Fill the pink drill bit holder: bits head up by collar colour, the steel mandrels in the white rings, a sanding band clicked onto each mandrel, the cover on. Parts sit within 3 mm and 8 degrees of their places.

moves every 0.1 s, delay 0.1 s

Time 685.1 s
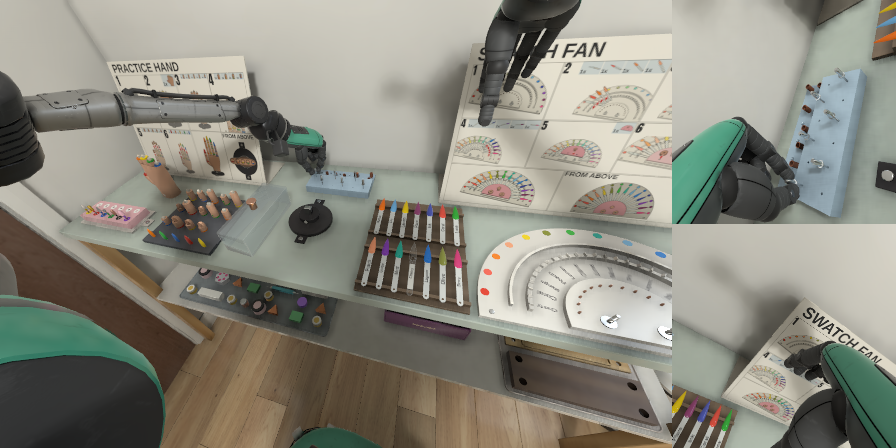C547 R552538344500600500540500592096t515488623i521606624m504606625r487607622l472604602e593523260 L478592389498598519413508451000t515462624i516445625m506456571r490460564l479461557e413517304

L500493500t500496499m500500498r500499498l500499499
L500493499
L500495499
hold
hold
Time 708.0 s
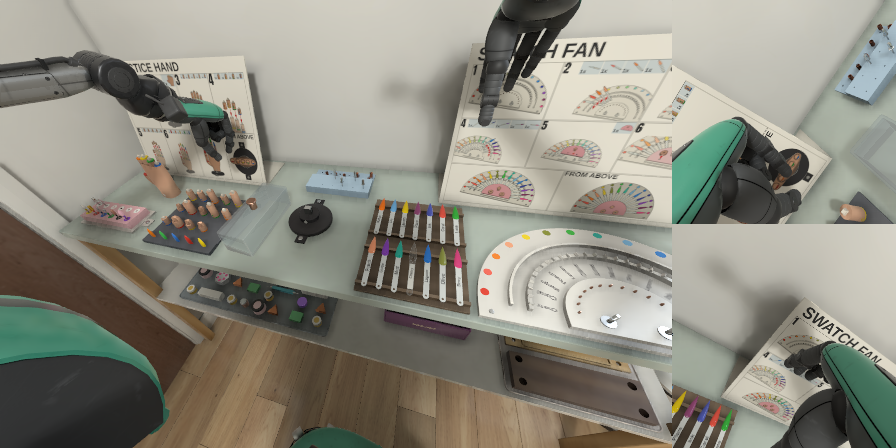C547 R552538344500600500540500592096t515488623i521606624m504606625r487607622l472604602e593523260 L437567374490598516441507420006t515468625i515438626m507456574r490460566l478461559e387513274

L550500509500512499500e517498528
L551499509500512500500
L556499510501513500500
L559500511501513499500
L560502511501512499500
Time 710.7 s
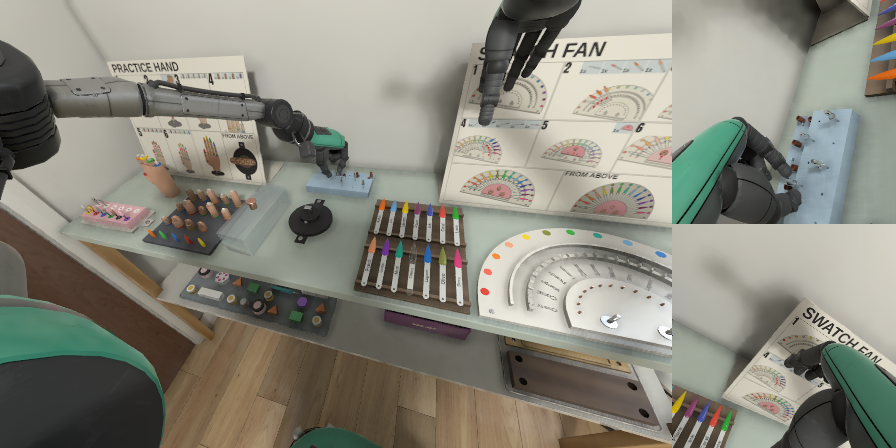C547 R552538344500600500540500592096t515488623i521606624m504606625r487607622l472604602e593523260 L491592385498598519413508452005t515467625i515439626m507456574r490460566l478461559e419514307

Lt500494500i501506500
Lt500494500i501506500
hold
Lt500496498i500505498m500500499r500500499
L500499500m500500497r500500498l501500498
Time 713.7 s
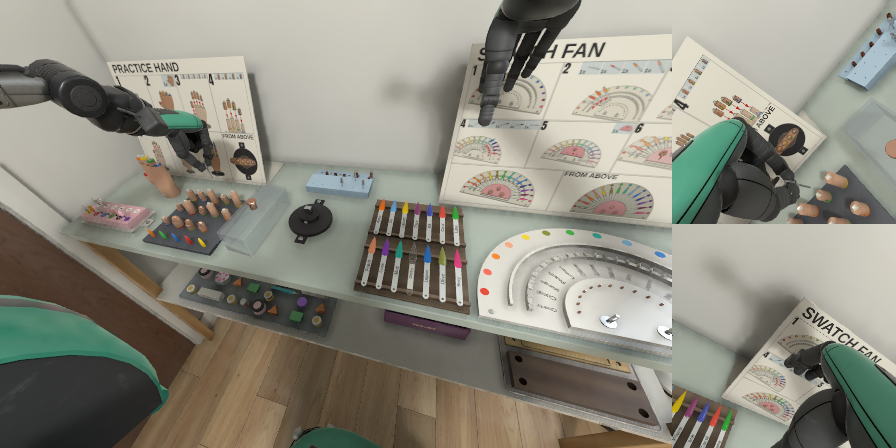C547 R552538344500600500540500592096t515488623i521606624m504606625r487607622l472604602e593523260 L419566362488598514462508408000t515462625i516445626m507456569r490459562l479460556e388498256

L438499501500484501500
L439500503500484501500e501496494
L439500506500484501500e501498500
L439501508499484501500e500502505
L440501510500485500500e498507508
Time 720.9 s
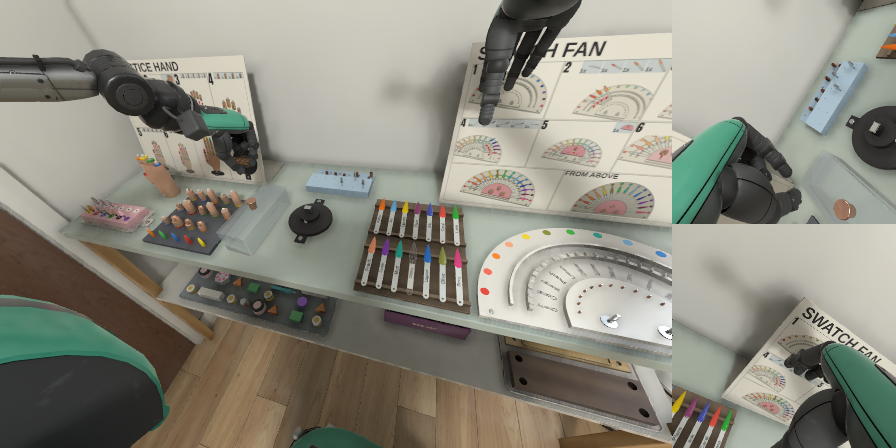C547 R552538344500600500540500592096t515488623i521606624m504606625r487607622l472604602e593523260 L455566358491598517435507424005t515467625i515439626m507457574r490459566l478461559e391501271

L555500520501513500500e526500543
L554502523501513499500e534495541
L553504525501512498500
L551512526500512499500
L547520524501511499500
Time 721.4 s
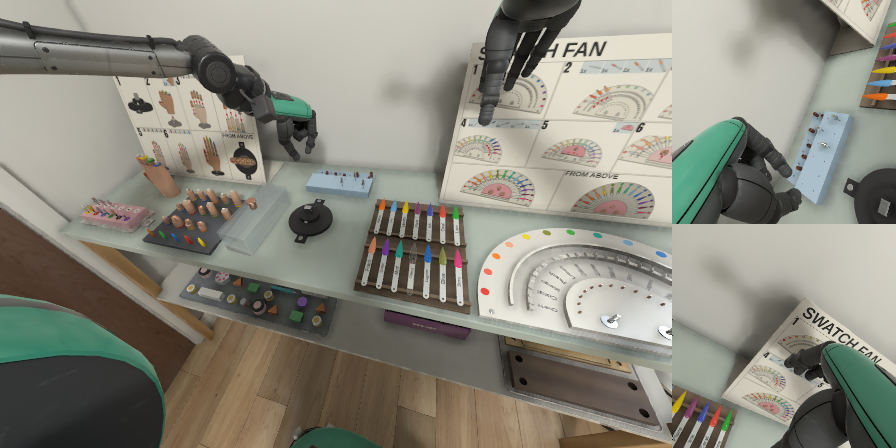C547 R552538344500600500540500592096t515488623i521606624m504606625r487607622l472604602e593523260 L482567369495598518420507440005t515467625i515439626m507457574r490459566l478461559e408500292

L537532518501510499500
L524540512501508499500
L511537507501505499500
L503527503
L500514501
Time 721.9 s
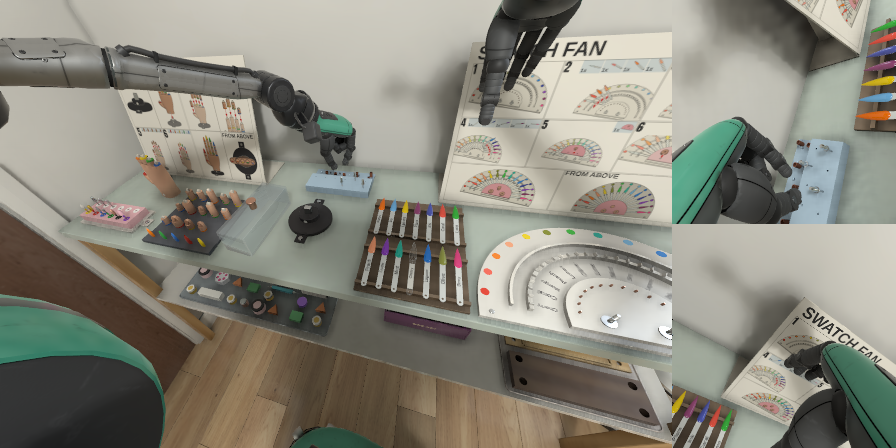C547 R552538344500600500540500592096t515488623i521606624m504606625r487607622l472604602e593523260 L495583376498598518413507452005t515467625i515439626m507457574r490459566l478461559e418507303

hold
hold
hold
L499504500
L499509499
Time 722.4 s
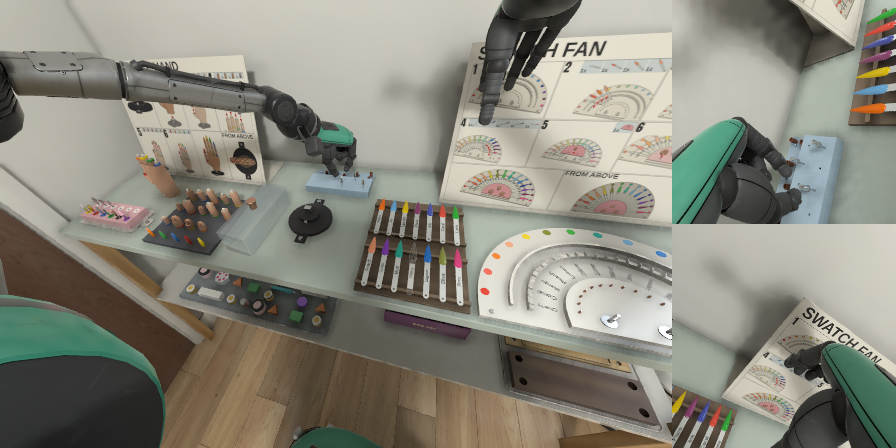C547 R552538344500600500540500592096t515488623i521606624m504606625r487607622l472604602e593523260 L495586376498598519413508452005t515467625i515439626m507457574r490459566l478461559e418507304

L499512499
L500512499
L500509500
L500506500
hold
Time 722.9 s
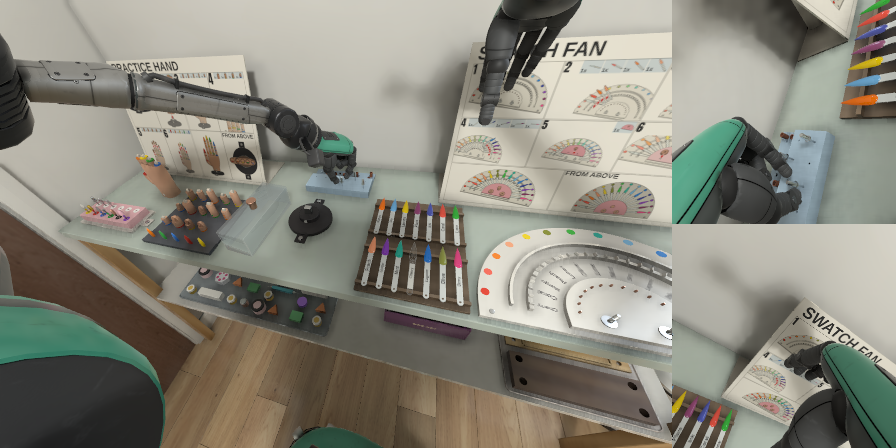C547 R552538344500600500540500592096t515488623i521606624m504606625r487607622l472604602e593523260 L495591376498598519413508452005t515467625i515439626m507457574r490459566l478461559e419509305

hold
hold
Lt500494500i501506500
hold
Lt500494500i501507500
Lt500494499i501507499
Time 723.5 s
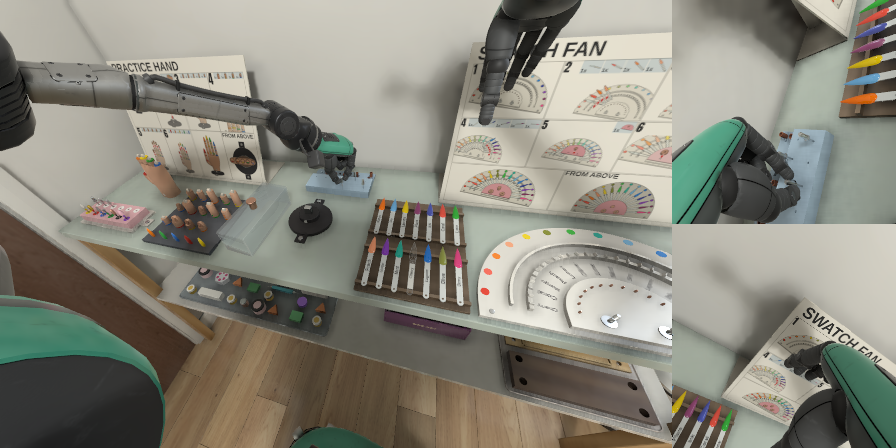C547 R552538344500600500540500592096t515488623i521606624m504606625r487607622l472604602e593523260 L495592376498598519413508452000t515463625i516444626m507457574r490459566l478461559e419509305

Lt500497499i500504499l501500500
L500498500t500496498i500505498m500500499r500500499l501500499
L500495500m500500497r500500497l501500498
L500492500
L500493499m500500497r500500497l500500498
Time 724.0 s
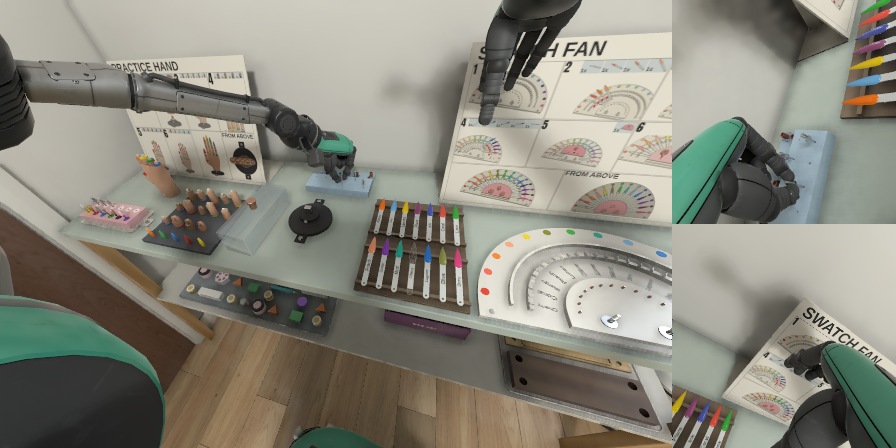C547 R552538344500600500540500592096t515488623i521606624m504606625r487607622l472604602e593523260 L495590376498598519413508452000t515462624i516445626m507457571r490459563l479461557e419508305

hold
hold
hold
L500490500
L499479500
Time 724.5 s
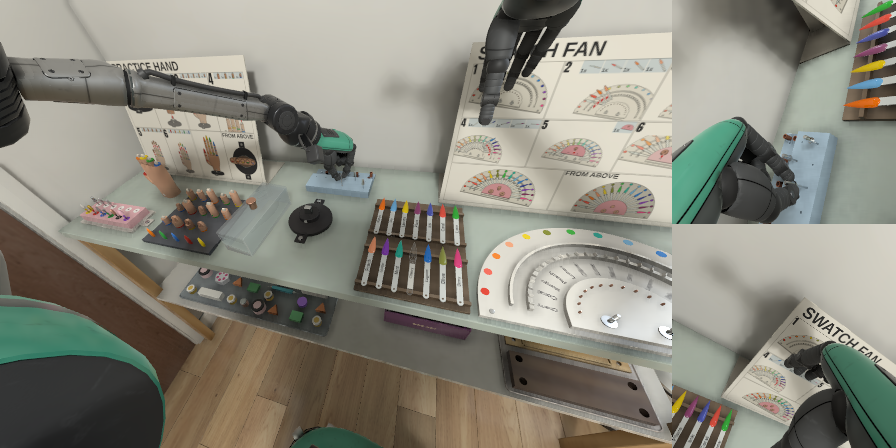C547 R552538344500600500540500592096t515488623i521606624m504606625r487607622l472604602e593523260 L495588376498598519413508452000t515462624i516445626m507457570r490460562l479461556e418508304

L496463499500498500500e493485489
L490455496500495500500
L476455492500491500500
L461465487499489500500
L449478485499488500500
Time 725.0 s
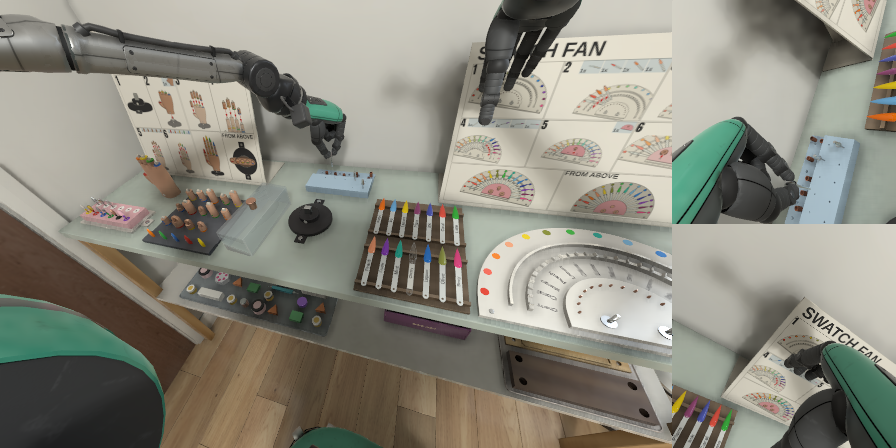C547 R552538344500600500540500592096t515488623i521606624m504606625r487607622l472604602e593523260 L486569373497598519418508443000t515462624i516445626m507457570r490460562l479461556e410500295

L444488483500487500500
L442496482500486501500e461507463
L443498482499485501500e465509462
L443499483499485501500e471507462
L442501485499485501500e479499460
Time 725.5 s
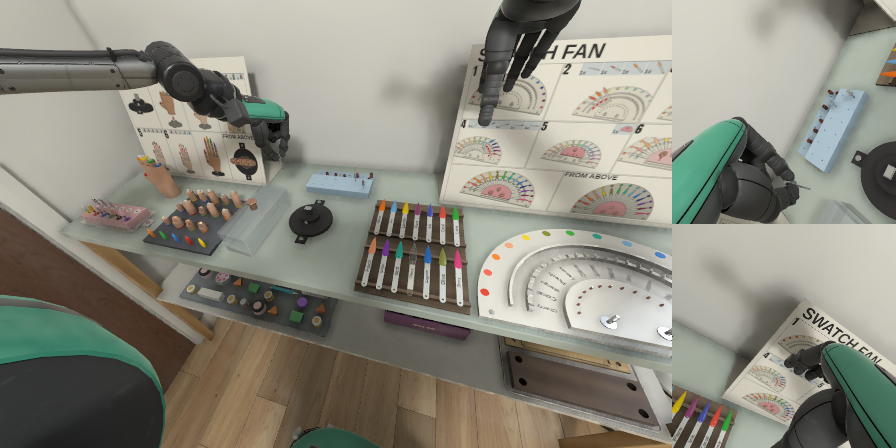C547 R552538344500600500540500592096t515488623i521606624m504606625r487607622l472604602e593523260 L459566365493598518434509425000t515462624i516445626m507457570r490460562l479461556e391504276

L441500488499484501500e489487460
L440500490499484501500e496481463
L440499493499484501500
L439500495499484501500
L438501498499483501500
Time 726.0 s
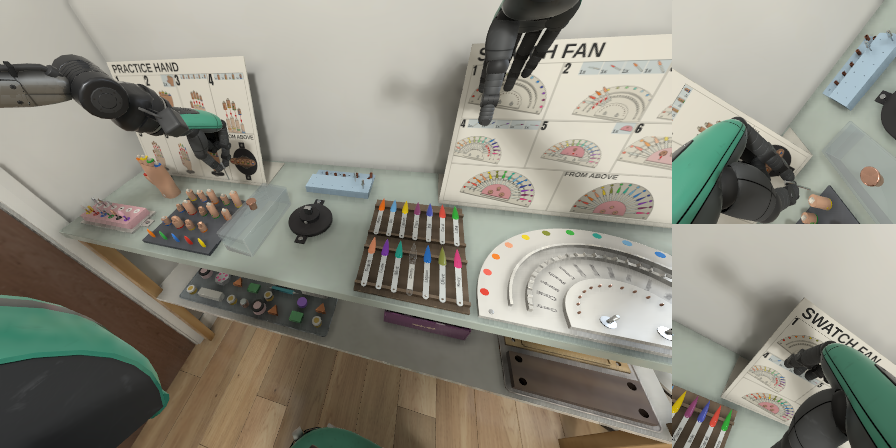C547 R552538344500600500540500592096t515488623i521606624m504606625r487607622l472604602e593523260 L429566360489598515456509410000t515462624i516445626m507457570r490460562l479461556e388498258

L438500500499483501500
L439500503500483501500
L440500505500484501500e502495493
L441500507500484501500e502497499
L440500508500484501500e500500503
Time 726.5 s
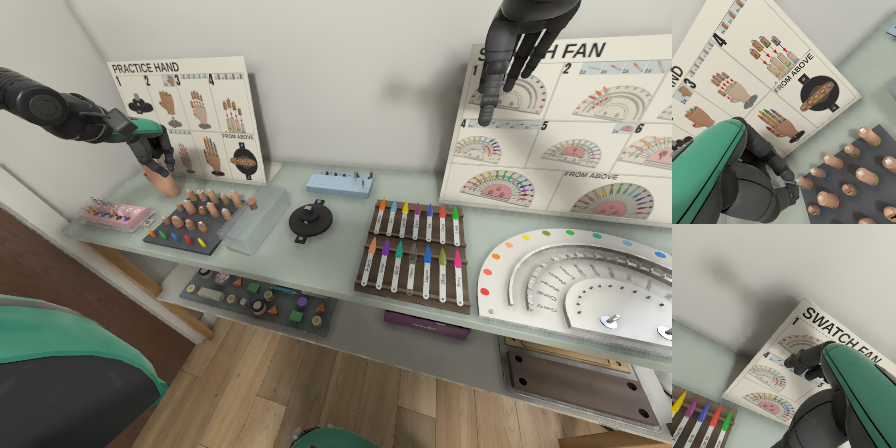C547 R552538344500600500540500592096t515488623i521606624m504606625r487607622l472604602e593523260 L399566361485598511483508402000t515462624i516445626m507457570r490460562l479461556e389496252

L441500509500485500500e498504506
L441500510500486500500
L441502510500486501500
L441504510500486501500
L443510510500487501500
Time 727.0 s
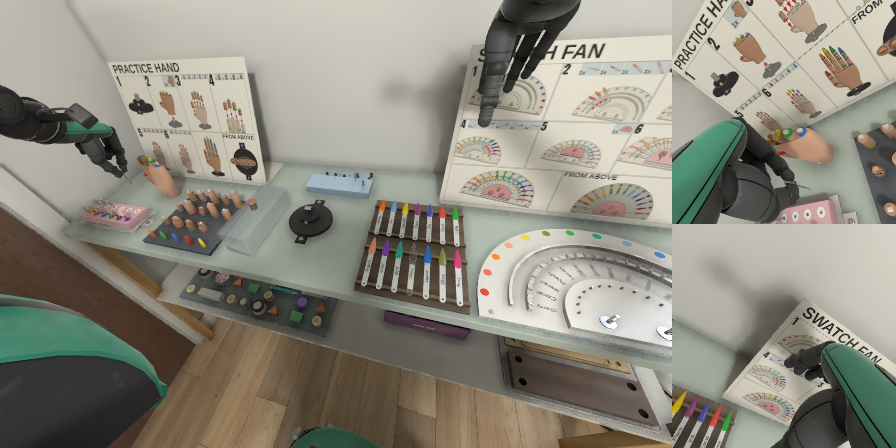C547 R552538344500600500540500592096t515488623i521606624m504606625r487607622l472604602e593523260 L369568365483598506508507401000t515462624i516445626m507457570r490460562l479461556e386501257

L447518509500488501500
L459530507500489501500
L472539505501491501500
L487537503501495501500t502496499l500499499
L496527501
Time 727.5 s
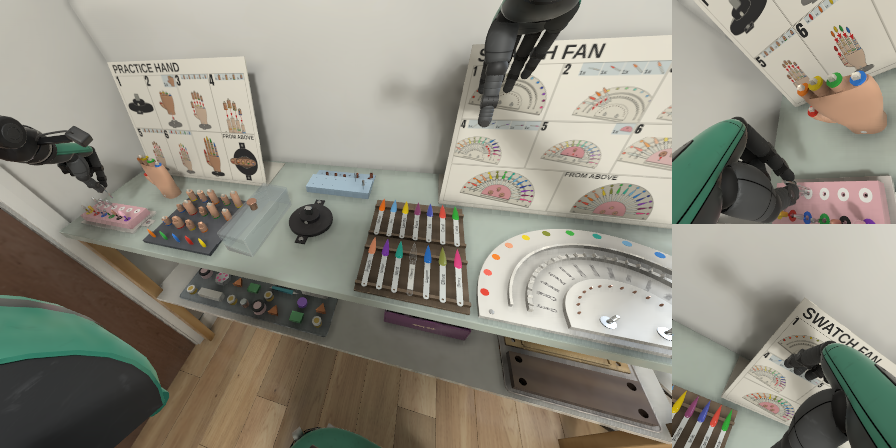C547 R552538344500600500540500592096t515488623i521606624m504606625r487607622l472604602e593523260 L351582368482598503525508403000t515462624i516445626m507457570r490460562l479460556e385510265

L500514500
hold
hold
L501500500
hold
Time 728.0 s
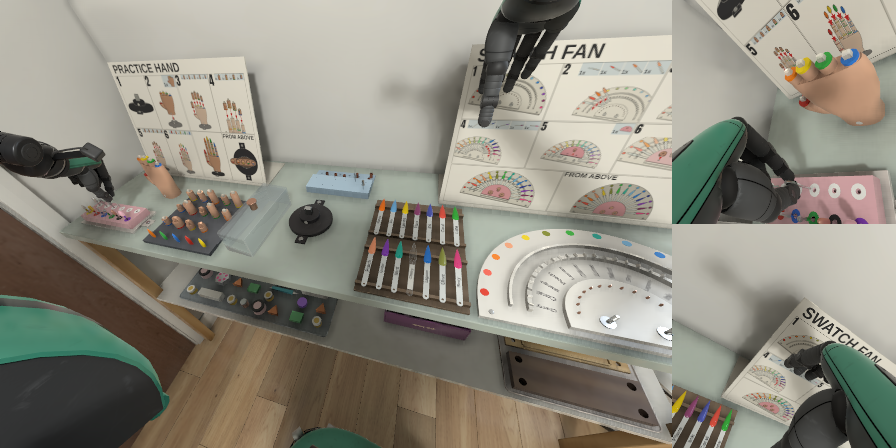C547 R552538344500600500540500592096t515488623i521606624m504606625r487607622l472604602e593523260 L351586368481598503525508403000t516463624i516445626m507457570r490459562l478460555e384511266

hold
L500500499
L500502499
L500503499
L500504499t500496499
L500503499
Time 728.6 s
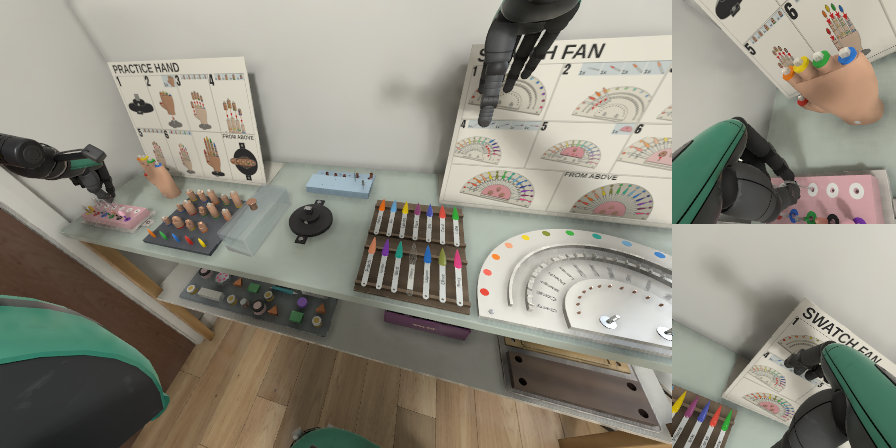C547 R552538344500600500540500592096t515488623i521606624m504606625r487607622l472604602e593523260 L351587368481598503525508403000t516463624i516445626m507457570r490459562l478460555e384511266

L500503500
L500503500
L500504500
L500505499
L500506500
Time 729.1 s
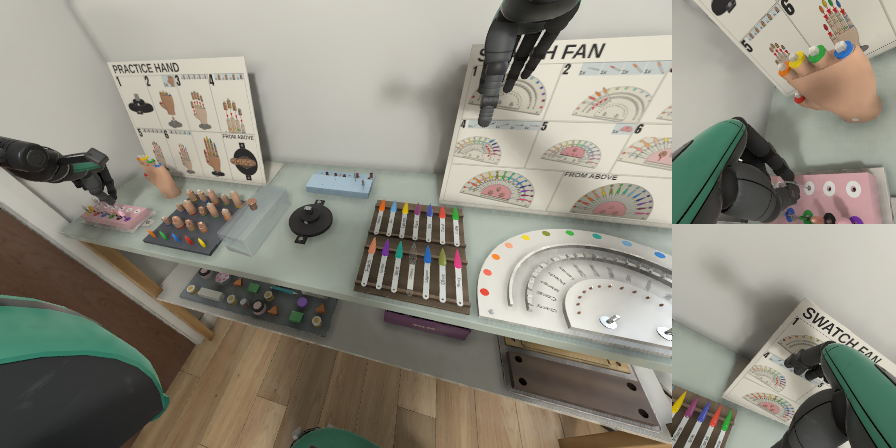C547 R552538344500600500540500592096t515488623i521606624m504606625r487607622l472604602e593523260 L351589368481598503525508403000t515463624i516445626m507457570r490459562l478460555e384512266

L501505500e502499504
L500505500
L500503499
hold
L500500500
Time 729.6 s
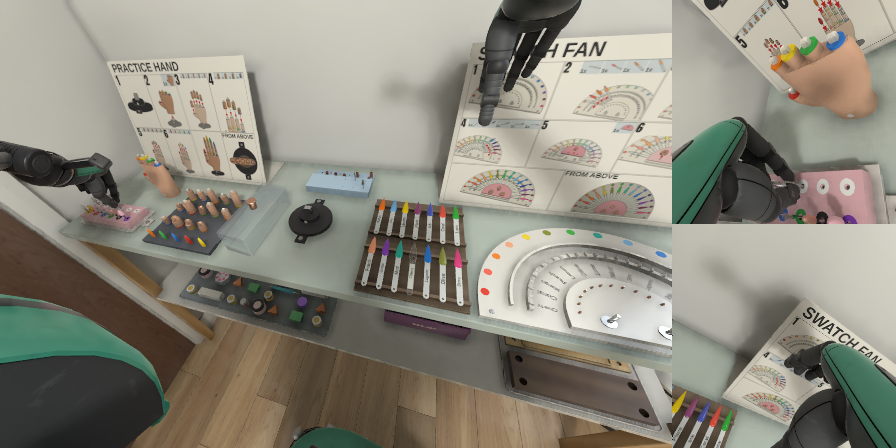C547 R552538344500600500540500592096t515488623i521606624m504606625r487607622l472604602e593523260 L351591367481598503525508403000t515463624i516445626m507457570r490459562l478460555e385511267

hold
hold
Lt500497499i501503499
Lt500499500i500501500
Lt500501500i500499500
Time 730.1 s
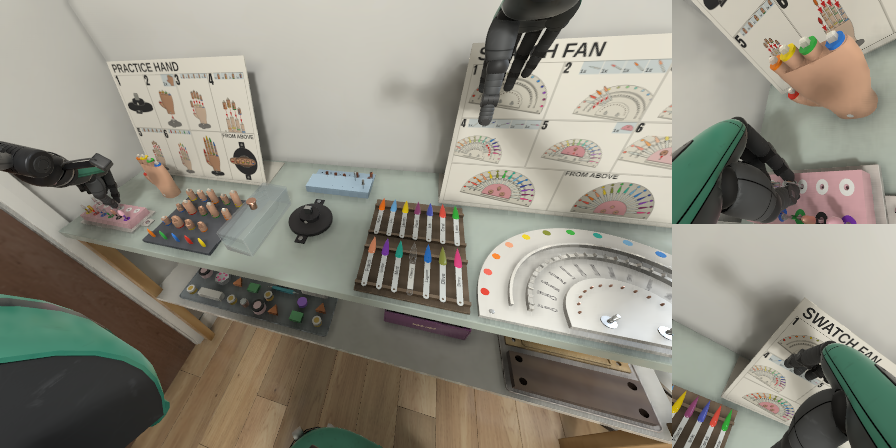C547 R552538344500600500540500592096t515488623i521606624m504606625r487607622l472604602e593523260 L351591368481598503525508403000t515463624i516445626m507457570r490459562l478460555e385511267

Lt500501500i500499500
Lt500502500i500498500
Lt500503500i499497500
Lt500504500i499496500
Lt500502500i499496500m500500502r500500502l500500502
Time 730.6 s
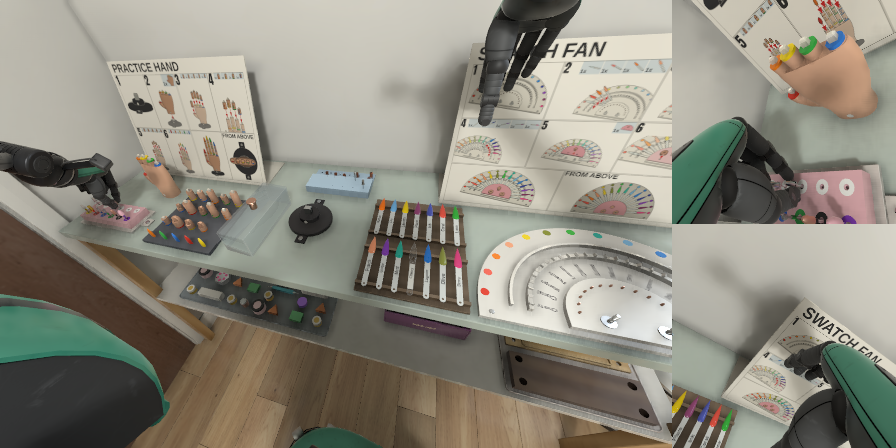C547 R552538344500600500540500592096t515488623i521606624m504606625r487607622l472604602e593523260 L351591368481598503525508403002t515466625i516442626m507457570r490459562l478460555e385511267

hold
Lm500500502r500500502
L500498500t500501500m499500502r500500502l500500501
L500490499m499500502r500500502l500500501
L501479499r500500502
L505465498500503500500
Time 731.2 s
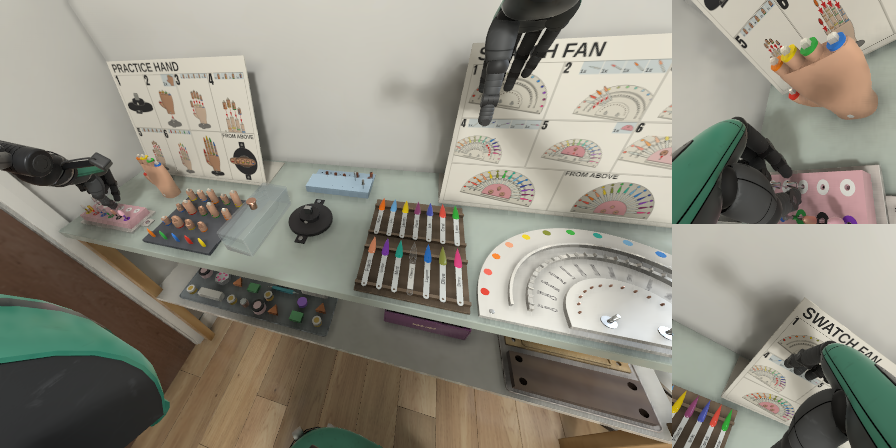C547 R552538344500600500540500592096t515488623i521606624m504606625r487607622l472604602e593523260 L351589367481598503525508403005t515468625i515439626m506457573r490460565l478460558e385510266

L512455498500507500500m500500501l501501501
L525454495500510500500
L538461493500511500500
L549474490499511500500
L555485490499512499500e506481484
